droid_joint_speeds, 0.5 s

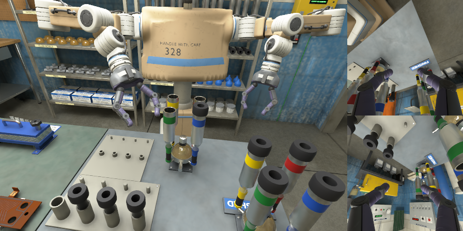R joints 106 45 -97 112 -51 -13 31, 514 -162 1077, 57 41 -71, -58 82 1, 70, tips 0 -43 146, 0 43 147. L joints 109 57 -99 138 -72 -2 42, 343 249 1001, 27 -22 -94, 65 76 0, 54, tips 0 36 146, 0 -35 147. Torso joints 528. Base. Camera 950 -104 1357, -84 5 -54, 4 100 3

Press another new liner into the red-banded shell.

[-0.14, 0.27, -0.19, -0.56, 0.35, 0.43, -0.72, 0.45, 0.000, 0.000, 0.000, 0.000, 0.000, 0.000, 0.03, 0.00, 0.01, 0.01, -0.01, 0.04, 0.01, 0.57, 0.000, 0.000, 0.000, 0.000, 0.000, 0.000, -0.010, 0.000, 0.000, 0.000]
